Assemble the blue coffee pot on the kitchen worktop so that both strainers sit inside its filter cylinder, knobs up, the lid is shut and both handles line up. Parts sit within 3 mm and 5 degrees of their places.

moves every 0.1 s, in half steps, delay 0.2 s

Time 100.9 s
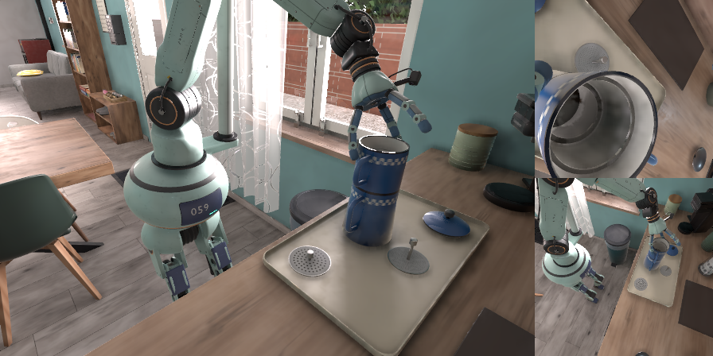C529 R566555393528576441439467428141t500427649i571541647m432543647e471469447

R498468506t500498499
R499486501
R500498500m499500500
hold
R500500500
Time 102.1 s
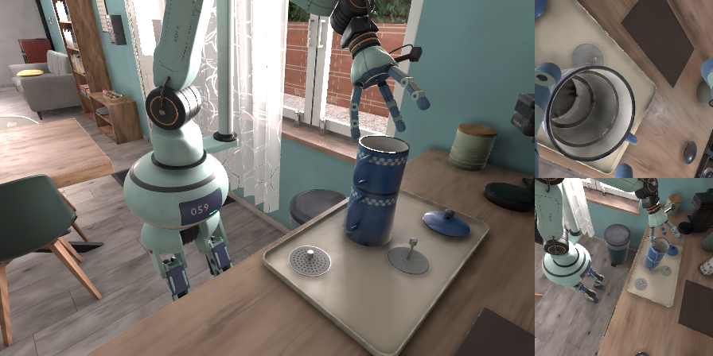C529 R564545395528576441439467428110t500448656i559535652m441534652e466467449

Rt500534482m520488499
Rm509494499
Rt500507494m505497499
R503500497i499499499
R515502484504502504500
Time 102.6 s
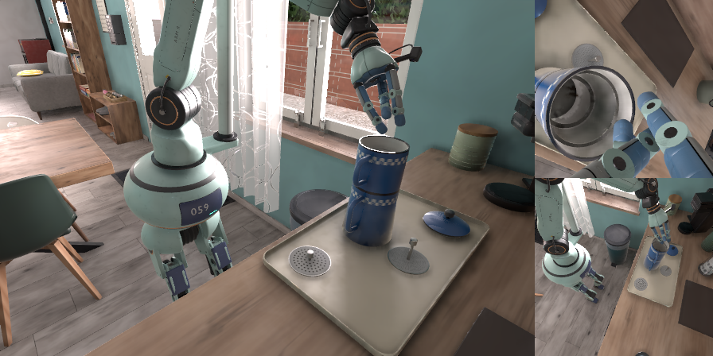C529 R564545395528576441439467428030t500529634i514513656m482509656e466467449

R529504467508502509500i500499500
R547514450509504514500i501500500
R556524440511506518500
R557542438515506519500
R554558441518506519500
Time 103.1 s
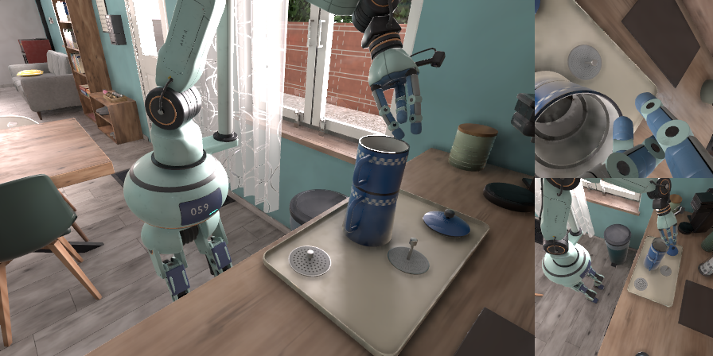C529 R572547387520581445440466428030t500534630i513512655m485508655e475471445

R545572449519506517500
R536582457522508517500
R525588466524508516500
R514594475524508516500
R501594487522508514500
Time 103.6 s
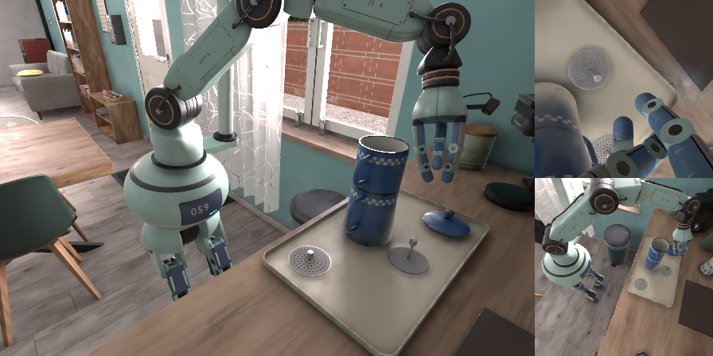C529 R583566374501592461441470425030t500534630i513512655m485508655e500493432

R490586496521508513500
R486568504515506510500
R486550507510504509500
R490526505506504505500
R496512502
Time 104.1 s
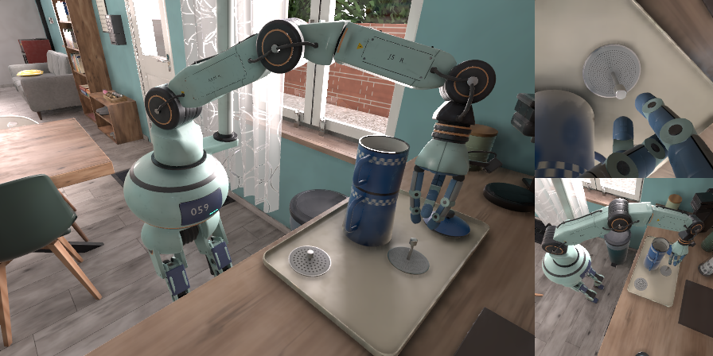C529 R582588373488597479440476424030t500534630i513512655m485508655e511514422

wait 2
R500500500
hold
R500502500
R499514499
R496526496
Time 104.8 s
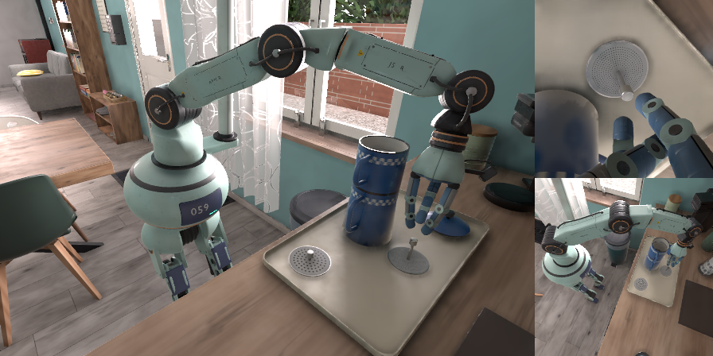C529 R581591373486597481439476425030t500534630i513512655m485508655e512516422

R496534496501500501500
R497532497
R500524497
R499512499
R500504500
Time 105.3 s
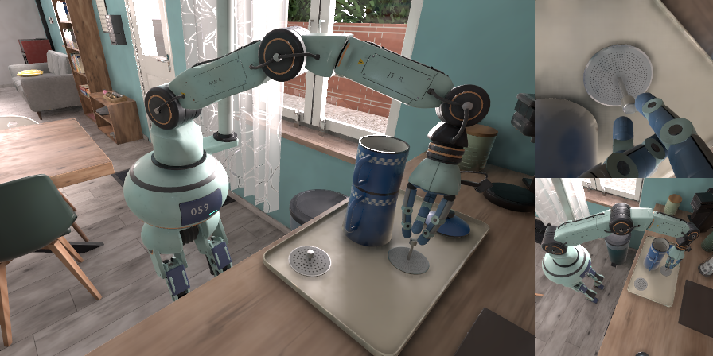C529 R580597372485597481439476424030t500534630i513512655m485508655e512518421

hold
hold
R500500500
hold
hold
R500502500
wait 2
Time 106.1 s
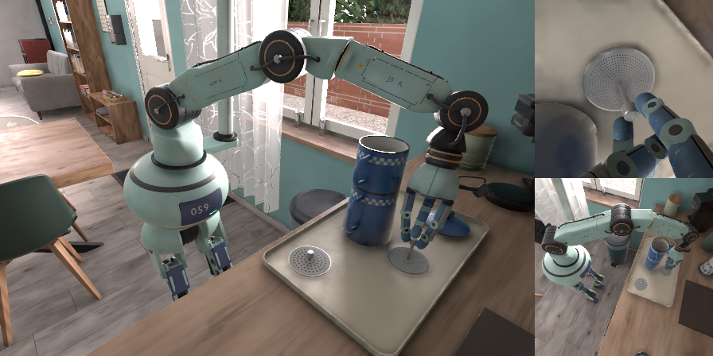C529 R580599372485597481439476424030t500534630i513512655m485508655e513519420

hold
Ri505498500m497502500
Ri503497500m500501500
Ri494493498m508496497
Ri493495497m508496497
Ri493495497m508496497
Ri492496497m508497497
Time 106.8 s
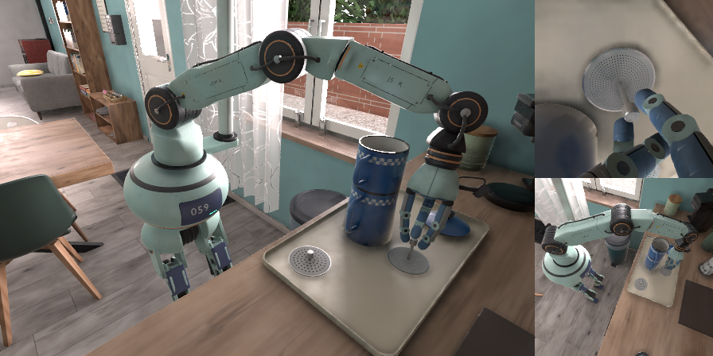C529 R580599372485597481439476424030t500534630i515509655m485508655e513519420

Ri491498497m509498497
hold
Rm509499497
Ri491499497
hold
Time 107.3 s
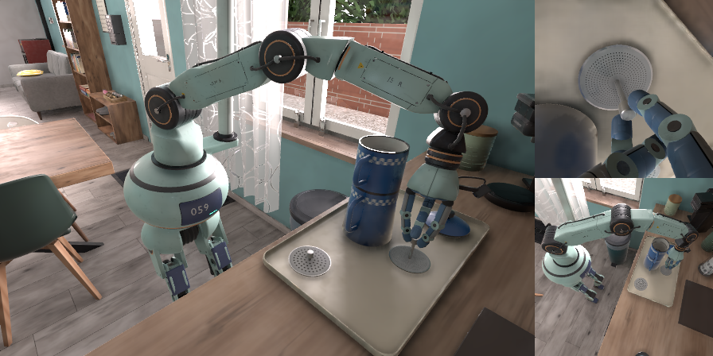C529 R580599372485597481439476424025t500534630i513505654m488505653e513519420

hold
R501486499
R502468494497498497500
R506446490493492496500
R510426485486486495500
R510408485480482496500
R508396491480480496500
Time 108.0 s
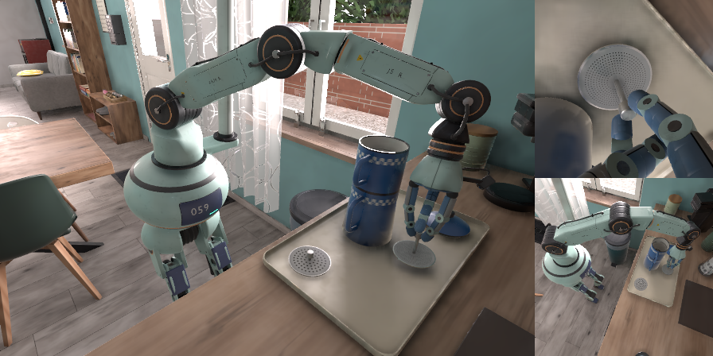C529 R581593371487597479441475423025t500534630i513505654m488505653e511516421

R501392499479480497500
R495390506479480497500
R491392516480480498500
R484396524482482503500
R480400535485482505500
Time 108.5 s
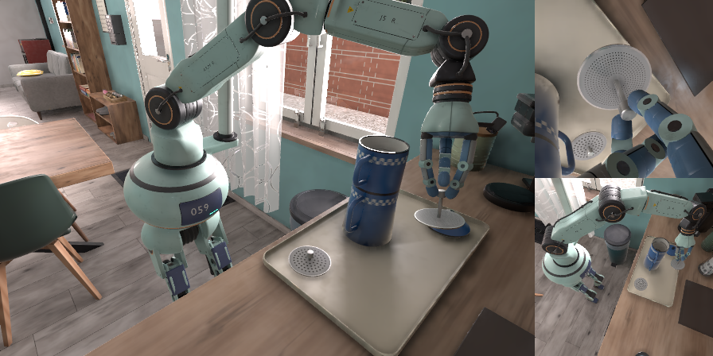C529 R582565369497591459454463420025t500534630i513505654m488505653e504499428

R472406547489482509500
R463420560495484512500
R456436571502486513500
R452462578508488515500
R450486581512490516500
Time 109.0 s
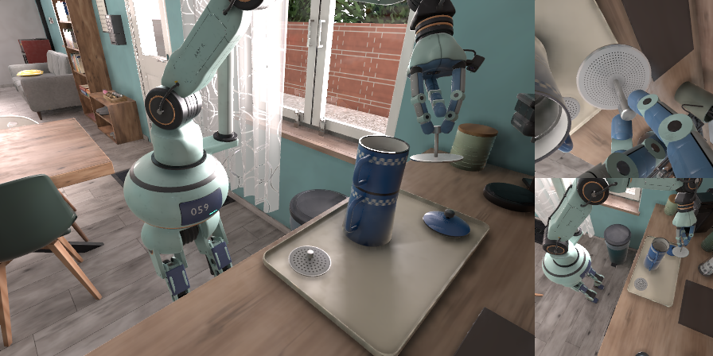C529 R576539380501586449470451418025t500534630i513505654m488505653e492483438

R461506565514494515500
R474516544511496512500
R489516522507498507500
R494508510504498504500
R497504503
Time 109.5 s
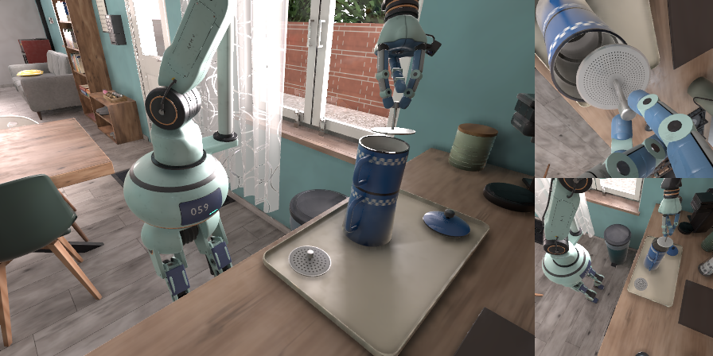C529 R564536397494589455483455412025t500534630i513505654m488505653e483476445

hold
hold
hold
R499512501496500502500
R499524504492500503500
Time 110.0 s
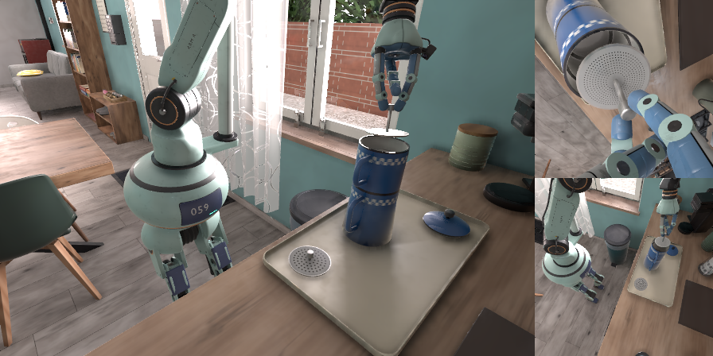C529 R564537399493590457485456411025t500534630i513505654m488505653e483475445

R500532506493500502500
R500536503
R500536500
R500534500
R501530501
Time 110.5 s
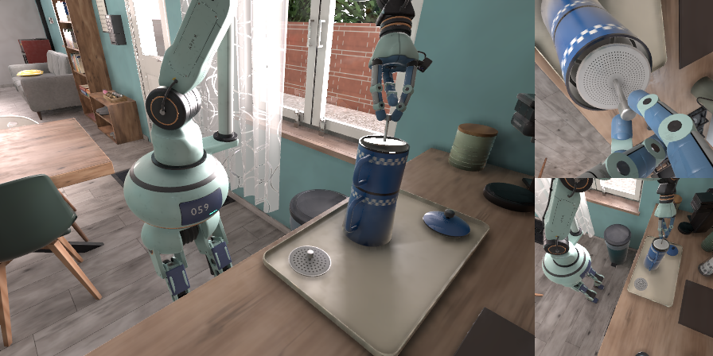C529 R564543399492588453485452413025t500534630i513505654m488505653e484476446

R500526503
R500526503
R499528504
R500534500504500498500
R500540494507500498500
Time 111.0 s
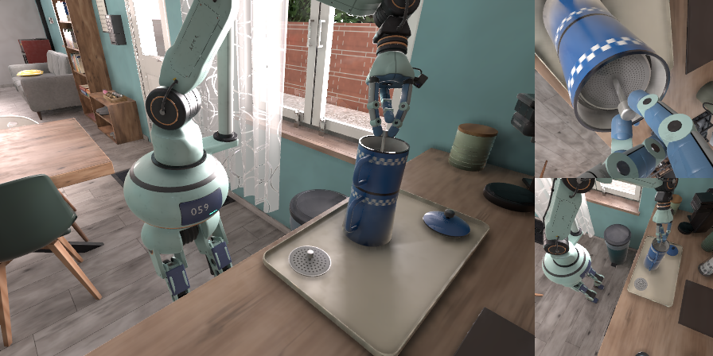C529 R564551400492588453485452413025t500534630i513505654m488505653e485477445

R498544490510500498500
R498542490510500498500
R498534493508500499500
R500524497507500498500
R500518497508500497500
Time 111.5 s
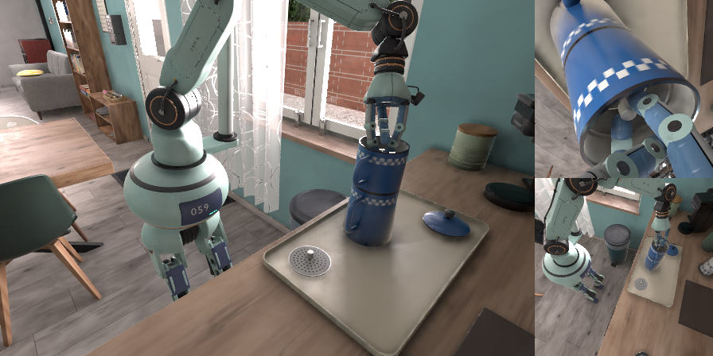C529 R563562398493591459484458411025t500534630i513505654m488505653e487478443

R498512496513500498500
R497510492515500498500
R498508487515500498500
R499504492510500498500
hold
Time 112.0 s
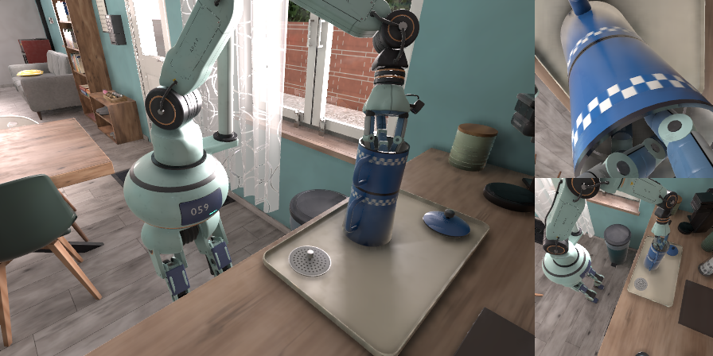C529 R563567397495595468484467407025t500534630i513505654m488505653e487479440

hold
Ri501505502m497503502
Ri501506502
R501500501i500506502m497503502
R502498504i498504500
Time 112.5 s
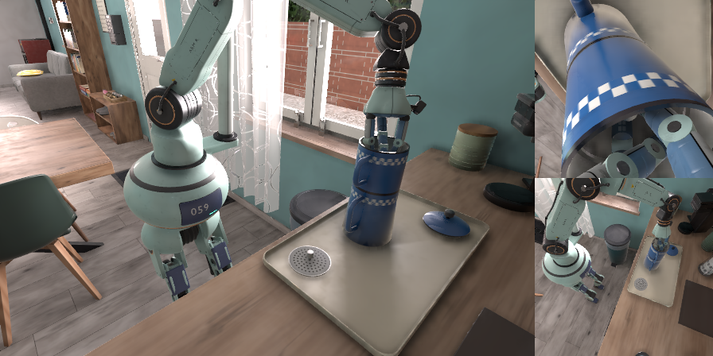C529 R563568396495596472484472406027t500534630i514508655m486506654e487480439

R502494504
R502490504i499500499
R500476503
R500458500
R500434497
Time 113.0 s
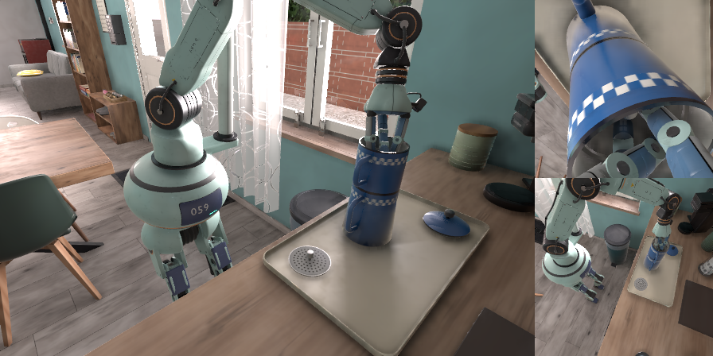C529 R564566397495596472484472406030t500534630i512513655m484508656e487479439

R498422496
R498430496
R498452496
R498474496
R500488497
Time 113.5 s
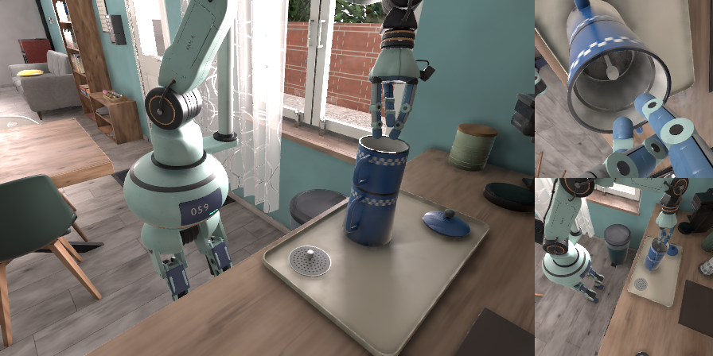C529 R563549397496596472484472405030t500534630i513512655m484508656e484477441

hold
R500500500
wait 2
R478502494494496498500
R452504487488492495500
R427510480484490494500
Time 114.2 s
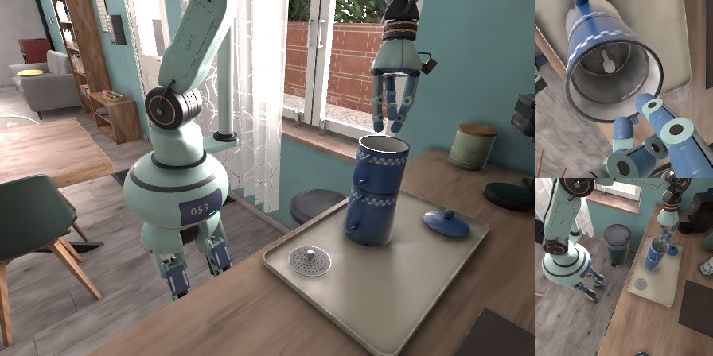C529 R563546396496596472484471406030t500534630i513512655m484508656e483477441

R414522477481488494500
R412540476481486494500
R418554475483486495500
R429570475483486498500
R440580474483486501500
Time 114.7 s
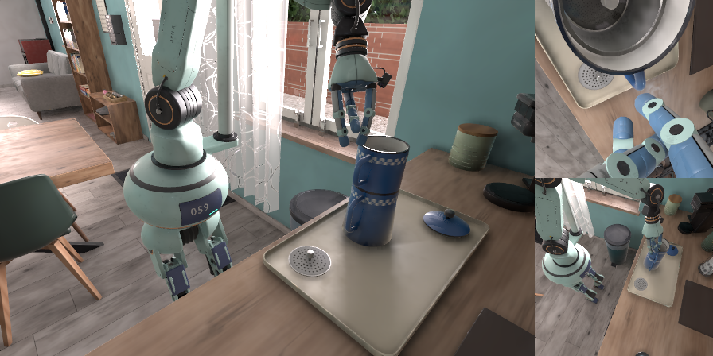C529 R542553389505590457492457410030t500534630i513512655m484508656e465467445

R450590475486486504500
R463594475489486504500
R470598474489486504500
R476600473488486505500
R481594476490488505500
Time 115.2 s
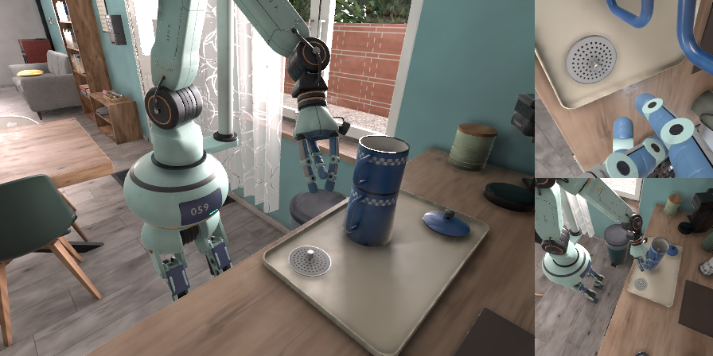C529 R529577382510584446504446416030t500534630i513512655m484508656e462466444

R486590477492490503500
R490570481493492502500
R495552485493494502500
R497530492496496502500
R498514496
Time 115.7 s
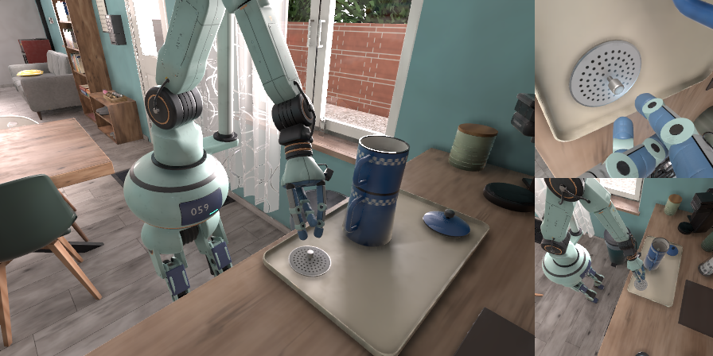C529 R525599375513580441514440422030t500534630i513512655m484508656e475474434

hold
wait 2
R500500500i510501500m492505501
hold
Ri510501500m492505500
Ri509503499m492505500
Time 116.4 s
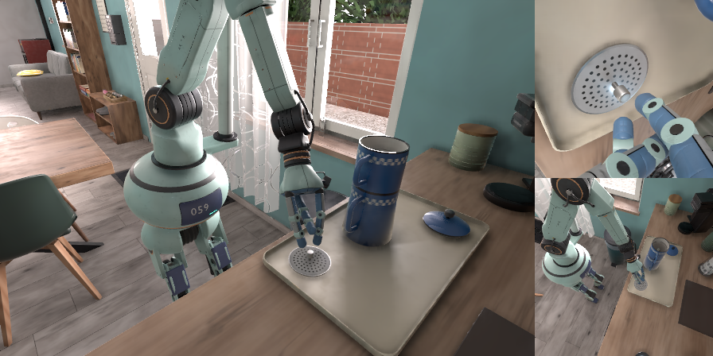C529 R524602375513579440516439423032t500534630i514512655m483509656e478477432

Ri508504499m492505500
Ri508505499m492505499
Ri508505498m492505499
Ri504503498m492505499
Ri501500498m494504498
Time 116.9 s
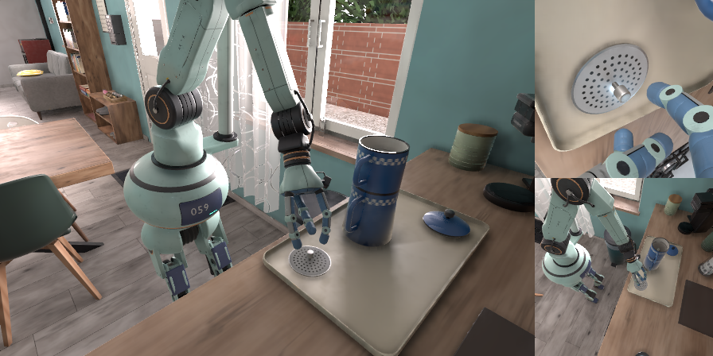C529 R524602375513579440516439423050t500534630i528516654m471516656e478477432

Ri497498497m497502498
Ri495497497m500500498
Ri495497497m504498498
R501502499i495497497m505497498
R501514496m505497498
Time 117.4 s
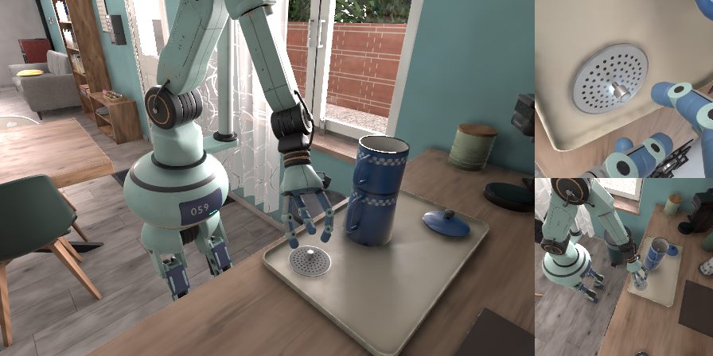C529 R524602375513579440516439423056t500534630i528516650m464521654e478477432

R501528490m505497497
R502534489m505497497
R502530489m505497497
R501520493m505497497
R501512496
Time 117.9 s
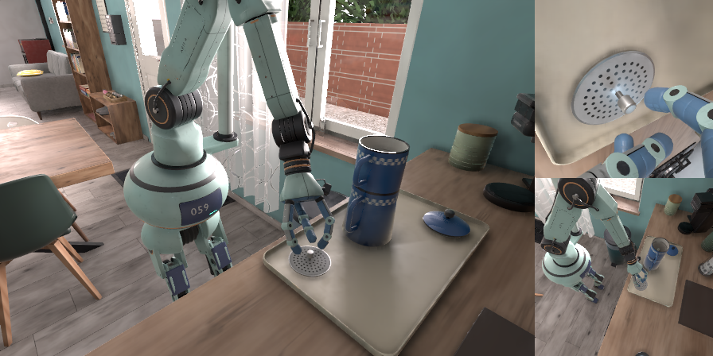C529 R525607373513579440516439422046t500534630i524513647m472516650e482480429

hold
R500502500
hold
hold
Ri491495499m508495500
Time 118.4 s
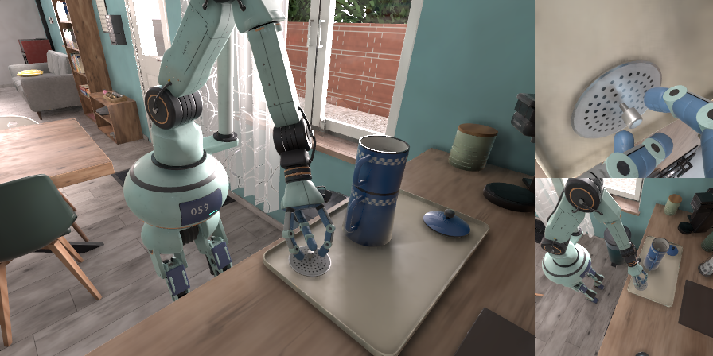C529 R525610372513579440515439423043t500534630i524513647m477513647e484482427

Ri491495501m508495501
Ri491495501m508495501
Ri492496499m508495499
hold
Ri496498499
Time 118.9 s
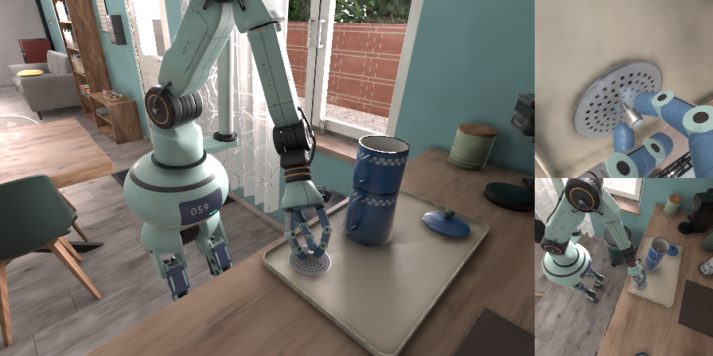C529 R525611372513579440516439423030t500534630i515509648m485509648e484482427

Ri493497498m507497498
Ri491496497m510497497
Ri488495496m512496496
Ri486495494m514496494
Ri484495492m516496493
Rm517496491
R500498500
R500488500
R500472500
R500450503499498501500
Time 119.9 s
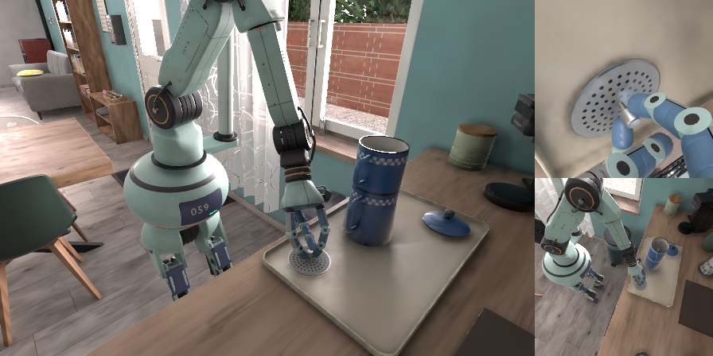C529 R525610372513579440516439423024t500534630i512505648m488505647e484482427

R499430507499494501500
R498414509497492503500
R496402510497492503500
R498398511499490504500
R499398513500488503500
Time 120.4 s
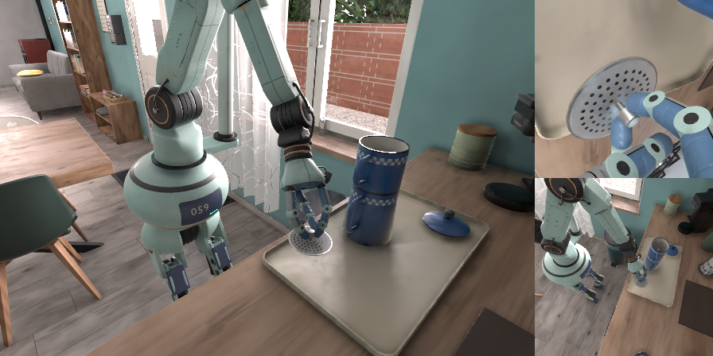C529 R525595373515578440519438424024t500534630i513504648m488504647e473473434

R505398515502486504500
R512398516502484504500
R524404521503480505500
R536410526506478505500
R553422534509474505500
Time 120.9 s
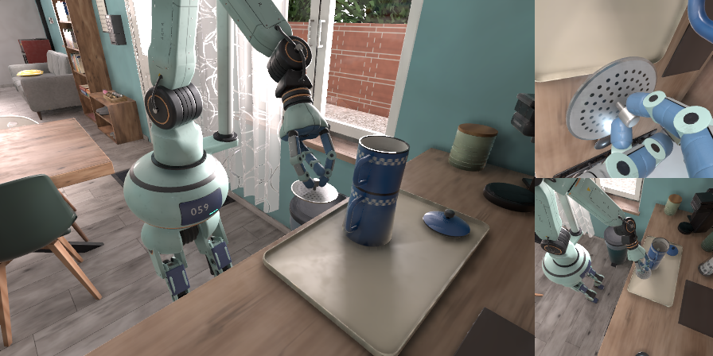C529 R526567377520579442530438427024t500534630i513504648m489504647e453464447

R568434538512472505500
R579452540513474503500
R586466539513476503500
R587478537514476505500
R584490534513476503500
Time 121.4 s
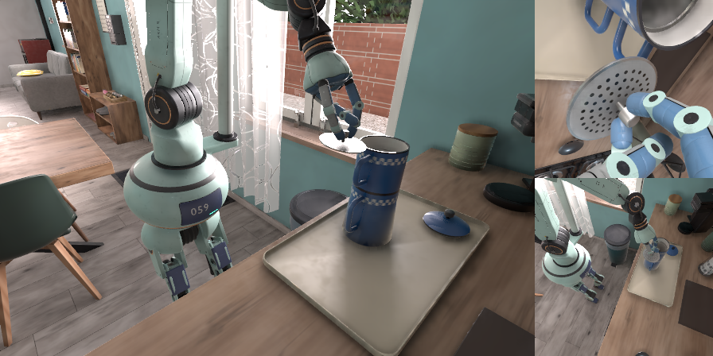C529 R541547387528584454548446431024t500534630i513504648m489504647e449463451

R567504527510480504500
R544512517507486504500
R525508508504492501500
R510504504
R501502501501498499500
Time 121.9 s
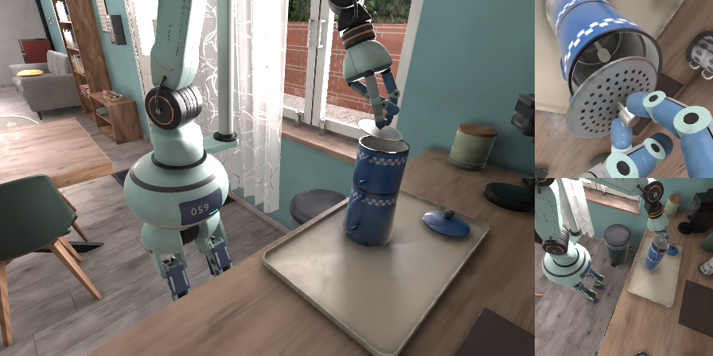C529 R560546396532589468563455437024t500534630i513504648m489504647e462466446

hold
R500500500
hold
R500502500
R501512496501500496500
R504524493505502491500
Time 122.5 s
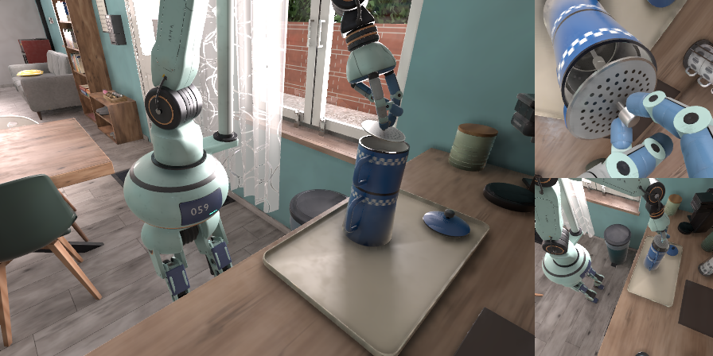C529 R561546396533590470564456438024t500534630i513504648m489504647e463466446

R504528493
R503530497
R503528500
R501524499499500499500
R500522497496500496500
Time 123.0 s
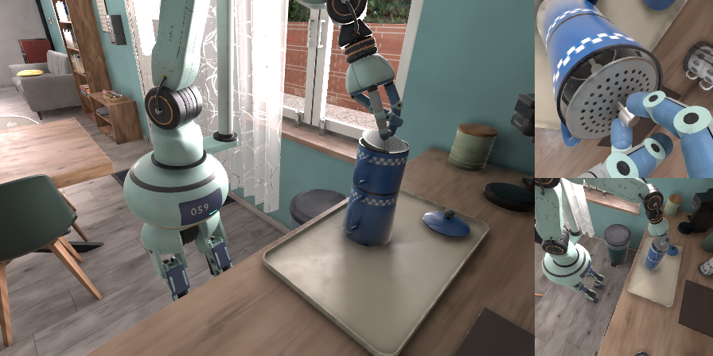C529 R562552395536589472562455436024t500534630i513504648m489504647e464467445

R499522499494500492500
R497518503489500488500
R496514504485500487500
R493514505484500485500i495504498m500502501
R495514503486500485500i492507497m500504501
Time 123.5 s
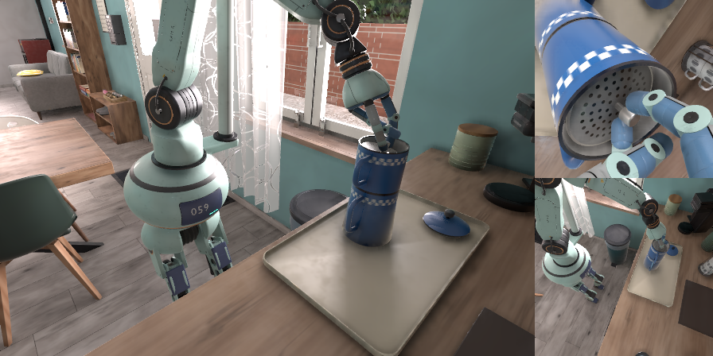C529 R562558395541585467559448438023t500534630i514503648m490504646e464467445

R499508504492498491500i489508496m501505501
R500502503i487507495m504504499
Ri486503494m508501497
Ri486498494m512498495
hold
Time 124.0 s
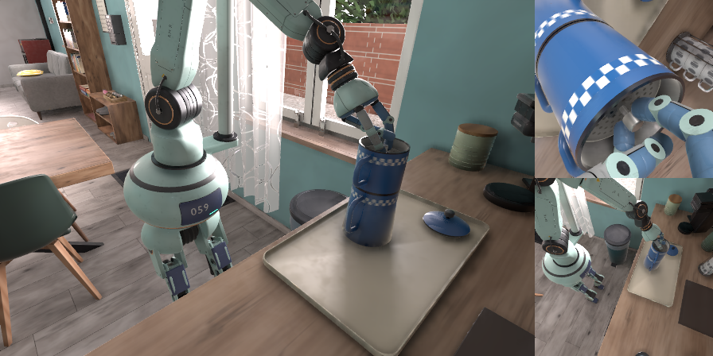C529 R562560396549578460554437444028t500534630i511510647m485509649e461466447

R501500496
hold
R500500494
R500500494
R501502496
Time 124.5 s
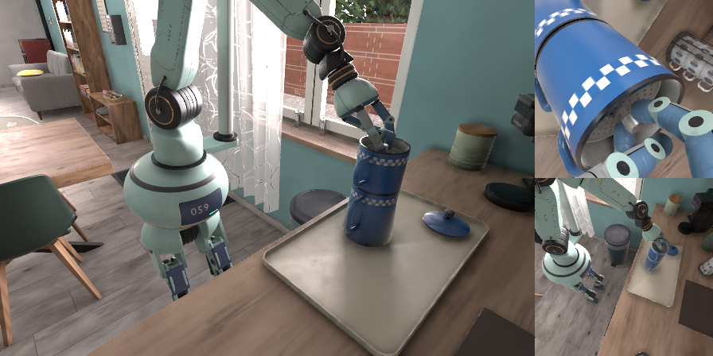C529 R562560396549578460554437444027t500534630i510510647m485509648e461466446

hold
R500502500
hold
hold
hold
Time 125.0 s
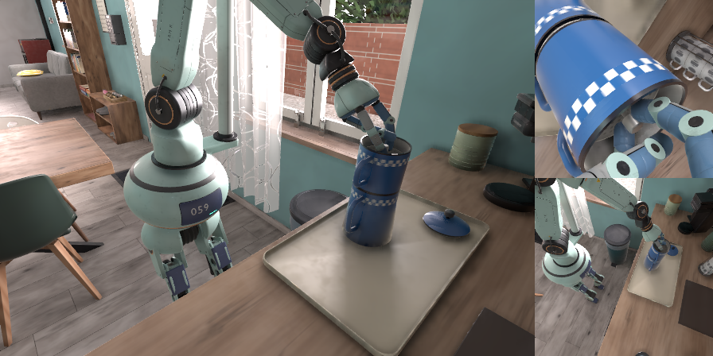C529 R562560395549578460554437444027t500534630i510510647m485509648e461466446

R500500506
R499500510
R499502507494500500500
R502506504490500502500
R502506504489500501500
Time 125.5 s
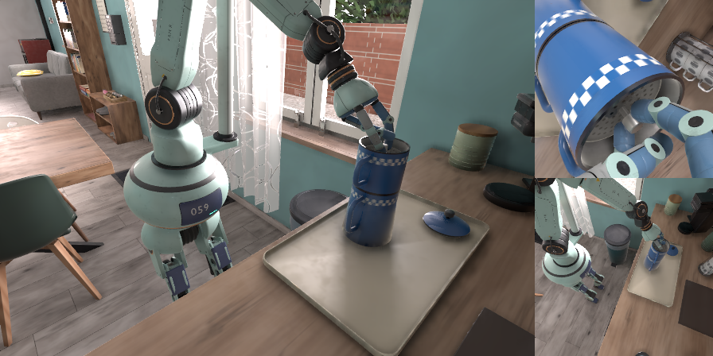C529 R562560396549578460554437444027t500534630i510510647m485509648e461466447

R500506503490500499500
R500504503494500500500
hold
R500500500i501495500
Ri502491500
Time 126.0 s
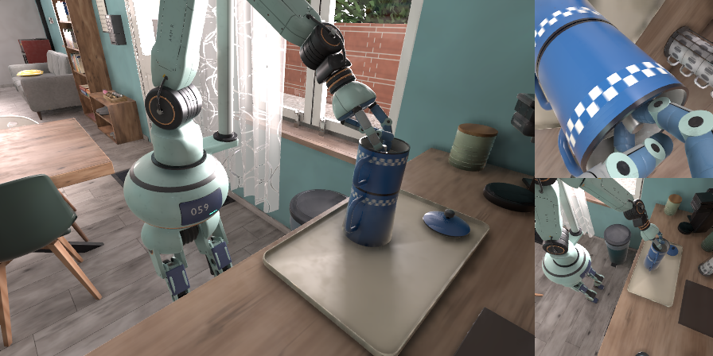C529 R562561397548574453555433450027t500534630i510510647m485509648e462466447

Ri510502500m493504500
Ri506507499m490504500
Ri503514499m490503499
Ri506509499m491504500
Ri505502500m497502500
